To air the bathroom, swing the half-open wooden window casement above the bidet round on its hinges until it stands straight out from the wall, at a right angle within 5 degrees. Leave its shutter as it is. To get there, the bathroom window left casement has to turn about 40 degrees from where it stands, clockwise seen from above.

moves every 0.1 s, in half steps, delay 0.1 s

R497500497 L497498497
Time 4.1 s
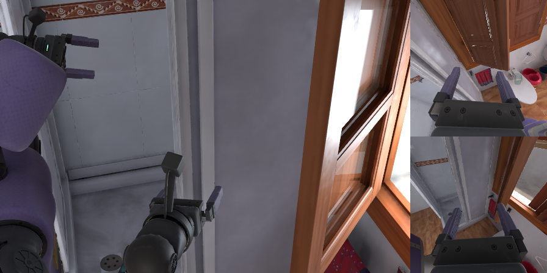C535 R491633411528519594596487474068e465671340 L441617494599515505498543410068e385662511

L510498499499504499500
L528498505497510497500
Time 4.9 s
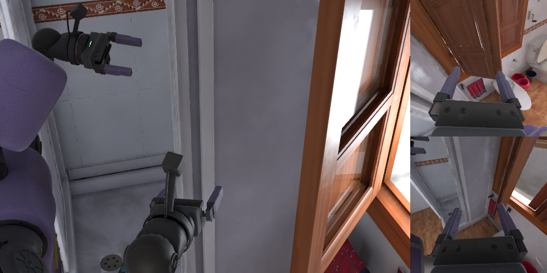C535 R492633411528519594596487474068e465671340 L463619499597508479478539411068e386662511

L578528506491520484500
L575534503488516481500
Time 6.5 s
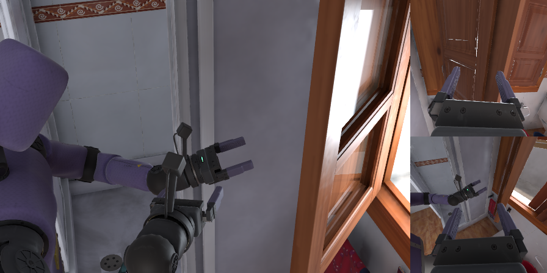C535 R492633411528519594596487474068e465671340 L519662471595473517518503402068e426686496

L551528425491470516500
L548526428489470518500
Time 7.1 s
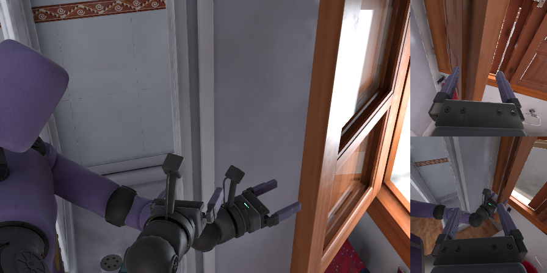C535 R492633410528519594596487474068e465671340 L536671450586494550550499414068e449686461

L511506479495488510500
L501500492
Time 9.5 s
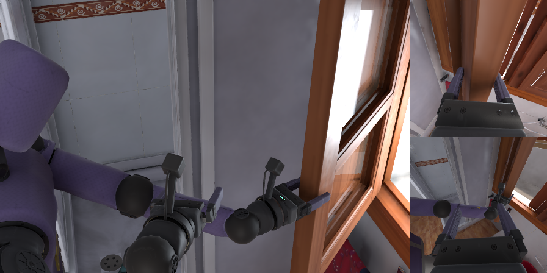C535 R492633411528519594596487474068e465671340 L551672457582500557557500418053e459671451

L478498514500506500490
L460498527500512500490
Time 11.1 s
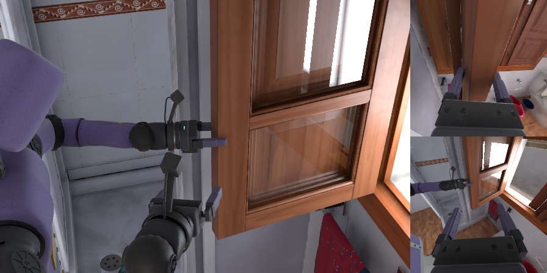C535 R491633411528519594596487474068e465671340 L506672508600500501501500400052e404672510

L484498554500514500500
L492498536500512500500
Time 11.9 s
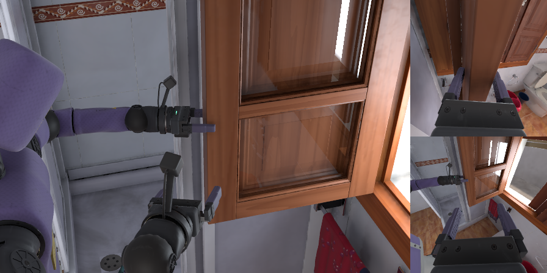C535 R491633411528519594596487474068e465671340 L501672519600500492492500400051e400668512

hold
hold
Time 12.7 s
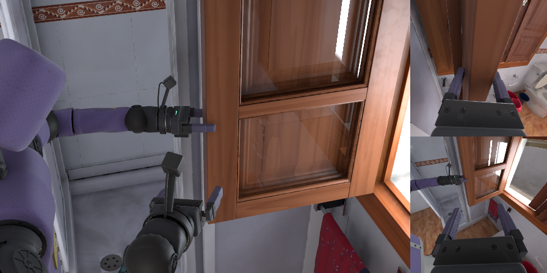C535 R491633411528519594596487474068e465671340 L501672519600500493493500400051e399668512

L500498497500500500517
hold
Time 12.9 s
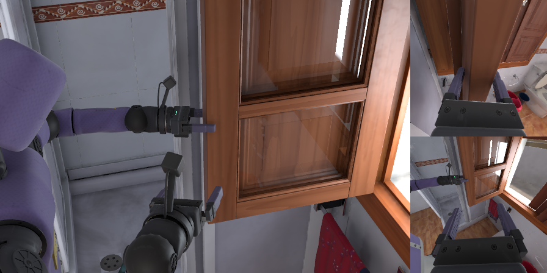C535 R491633411528519594596487474068e465671340 L501672519600500493493500400051e399668512

L500498497500502500500
hold
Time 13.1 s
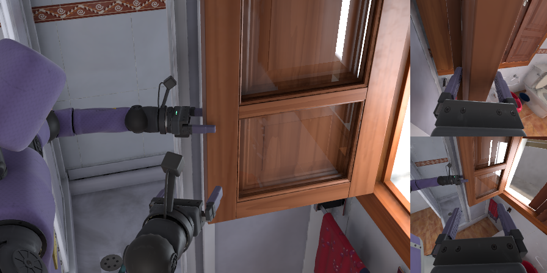C535 R492633411528519594596487474068e465671340 L502672519600500493493500400066e399668512

hold
hold
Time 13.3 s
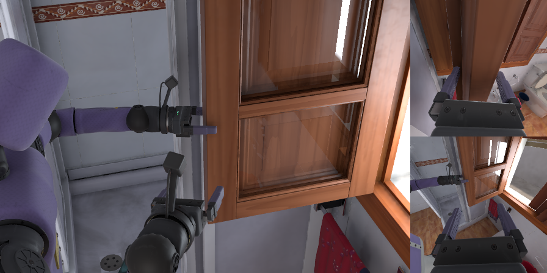C535 R492633411528519594596487474068e465671340 L502672519600500492492500400068e399668512

L486498496
L473498494500502500500
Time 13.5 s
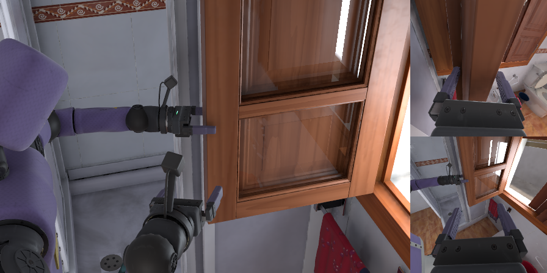C535 R491633411528519594596487474068e465671340 L502672519600500492492500400068e399668512

L455498492499502499500
L435498490499502493500
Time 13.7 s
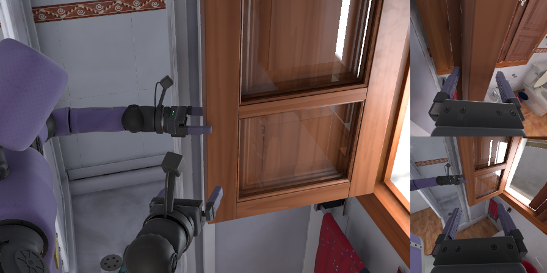C535 R492633411528519594596487474068e465671340 L498672519600500491491500400068e397668512

L421498490499500490500
L410496492499500487500
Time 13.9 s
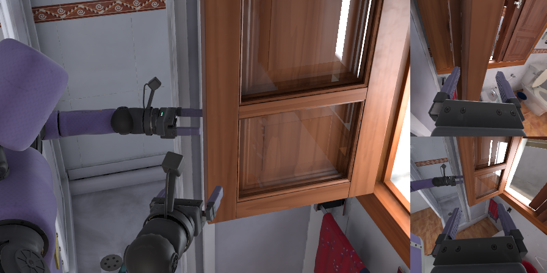C535 R492633411528519594596487474068e465671340 L491672518600497491491500400068e390669510

L410494492500500484500
L430494493500500484500
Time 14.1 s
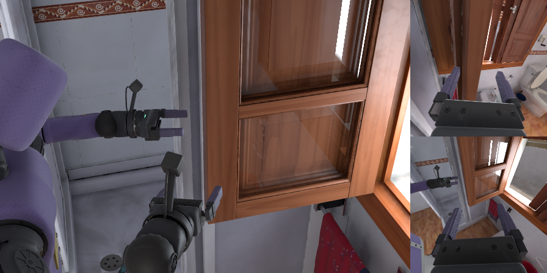C535 R491633411528519594596487474068e465671340 L481672517599492491491500400068e382672506

L455496494499500487500
L479498497
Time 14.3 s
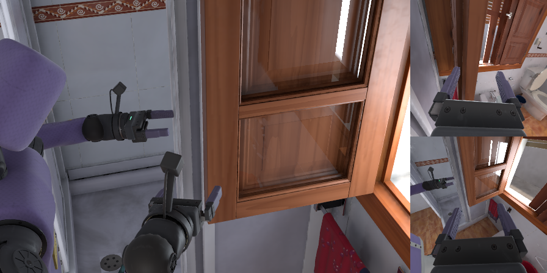C535 R491633411528519594596487474068e465671340 L474671517599487492491500400068e376675501

hold
L497498497
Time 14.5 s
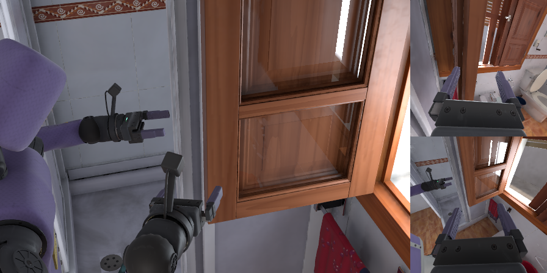C535 R491633411528519594596487474068e465671340 L472671517599485492492500400068e374677499

hold
hold
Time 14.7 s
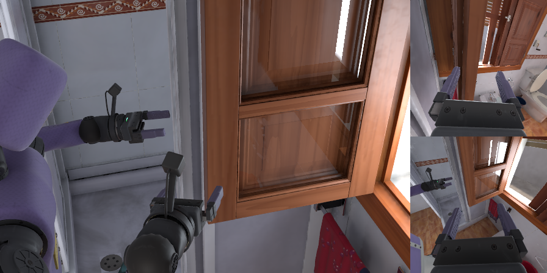C535 R492633411528519594596487474068e465671340 L472671517599485492491500400068e374677499

hold
hold
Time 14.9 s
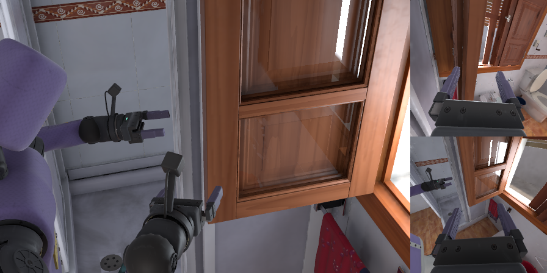C535 R491633411528519594596487474068e465671340 L472671517599485491491500400068e374677498

hold
hold
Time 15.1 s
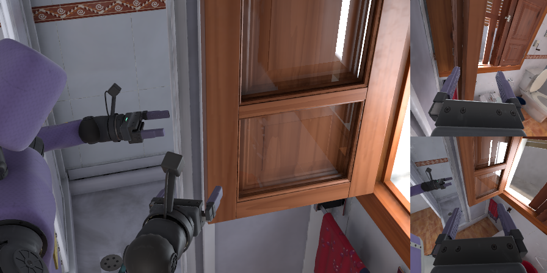C535 R491633411528519594596487474068e465671340 L472671517599485491491500400068e374677498

hold
hold
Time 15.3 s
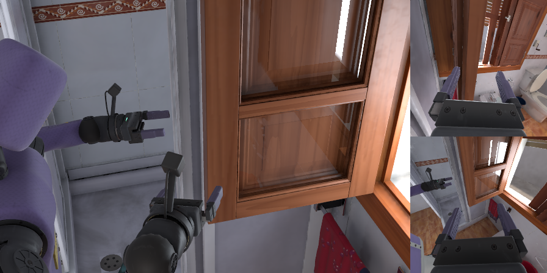C535 R492633411528519594596487474068e465671340 L472671517599485491491500400068e374677498

hold
hold
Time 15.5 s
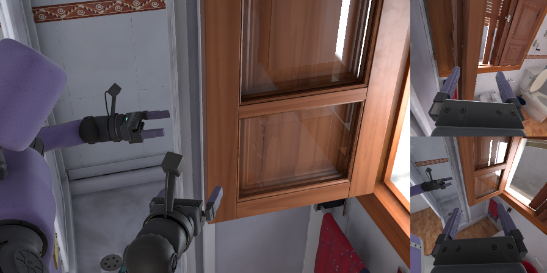C535 R491633411528519594596487474068e465671340 L472671517599485491491500400068e374677498

hold
hold
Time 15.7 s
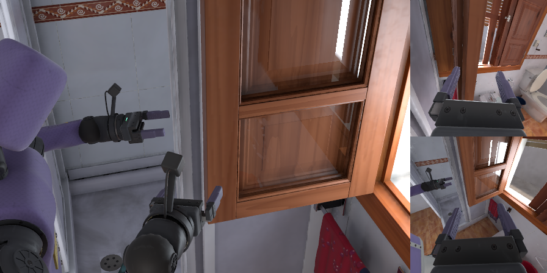C535 R491633411528519594596487474068e465671340 L472671517599485491491500400068e374677498

hold
hold
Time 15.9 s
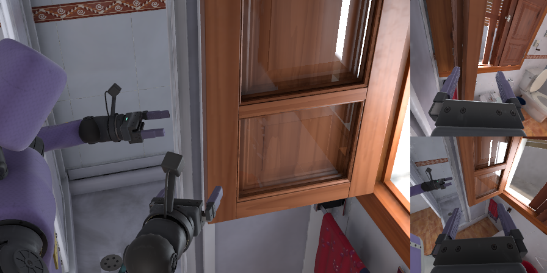C535 R491633411528519594596487474068e465671340 L472671517599485491491500400068e374677498

done
